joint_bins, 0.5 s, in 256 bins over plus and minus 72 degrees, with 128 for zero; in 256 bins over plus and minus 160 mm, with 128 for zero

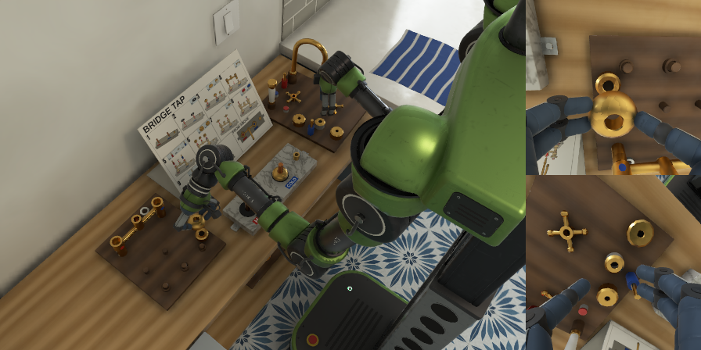R joints 6 -1 110 -25 -77 -141, 494 -309 117, 0 0 -100, -69 72 0, 52, tips 0 -35 145, 12 34 147, -12 34 147. L joints -6 10 90 -47 -98 -95, 535 265 87, 2 11 -99, 7 99 11, 40, tips 0 29 128, 12 -28 130, -12 -29 130. Torso joints 780. Base. Camera -10 644 1262, 35 -44 -83, -78 -62 0

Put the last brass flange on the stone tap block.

128 128 128 128 128 128 104 128 128 128 128 128 128 128 128 128 101 120 144 125 117 126 51 128 128 128 128 128 128 128 128 128 128 128 128 128
